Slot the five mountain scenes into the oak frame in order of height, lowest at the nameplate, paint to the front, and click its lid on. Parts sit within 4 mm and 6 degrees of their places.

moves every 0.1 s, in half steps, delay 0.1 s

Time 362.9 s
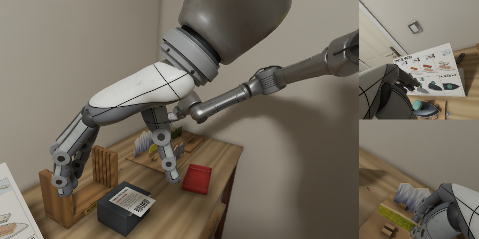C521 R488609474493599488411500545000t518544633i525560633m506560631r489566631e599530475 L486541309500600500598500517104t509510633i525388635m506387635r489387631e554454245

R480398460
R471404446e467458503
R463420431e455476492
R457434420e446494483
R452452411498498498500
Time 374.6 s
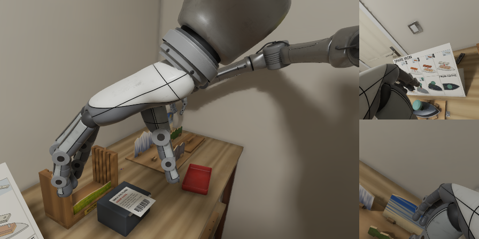C521 R506592525497600493411501545025t515530634i525571635m506571635r489572631e604506483 L486541309500600500598500517104t509510633i525388635m506387635r489387631e554455245

R505496497
hold
R502498498
R503506496
R505518497
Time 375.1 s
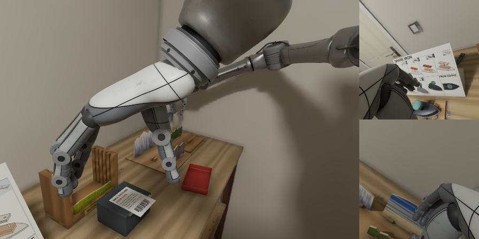C521 R506592525497600493411500545025t515530634i525571635m506571635r489572631e604507482 L486541309500600500598500517104t509510633i525388635m506387635r489387631e554454245

R505540497502502500500
R505558497
R503572496
R502576498
R503570496
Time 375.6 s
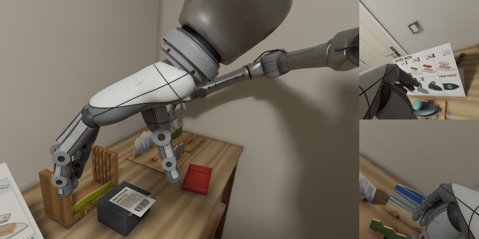C521 R506604525497600494411500546025t515530634i525571635m506571635r489572631e602516480 L486541309500600500598500517104t509510633i525388635m506387635r489387631e554454245

R503554496
R503538496
R505524497
R505510497
R502500498
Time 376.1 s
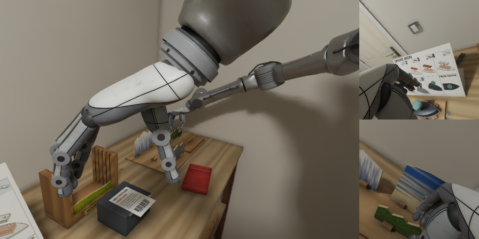C521 R506618525497600494411500545025t515530634i525571635m506571635r489572631e597528475 L486541309500600500598500517104t509510633i525388635m506387635r489387631e554454245

hold
hold
Rt501504500i500497500m500497500r500497501
R505496497t501505500i501495499m500495498
Rt501506500i500495499m500495498r500497500
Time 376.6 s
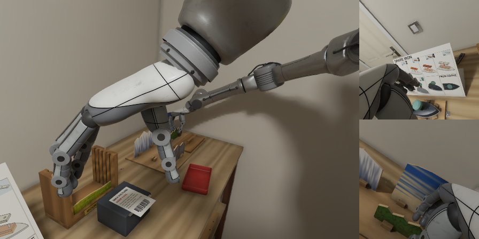C521 R506618525497600494411500546021t515532634i525569635m506570635r489571632e597528475 L486541309500600500598500517104t509510633i525388635m506387635r489387631e554454245

Rt501506500i500495499m500495498r500496499
Rt501507499i499496499m500495498
Rt501508499i499495499m500495498
Rt501508498i499495498m500496498
Rt501508499i500496499m500496499
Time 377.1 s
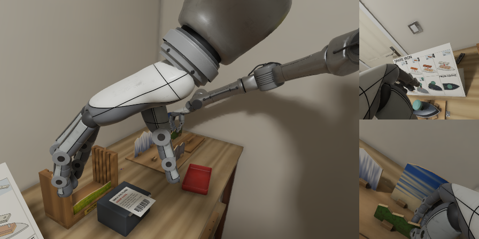C521 R506618525497600494411500546003t517542634i525562633m506562632r489566631e597528475 L486541309500600500598500517104t509510633i525388635m506387635r489387631e554454245

Rt502508498i500496499
Rt502510497i500496499m499496499
Rt502511496i499495498m499495498
Rt502512496
R503494496t502512495i498495498
R503486496m500495497
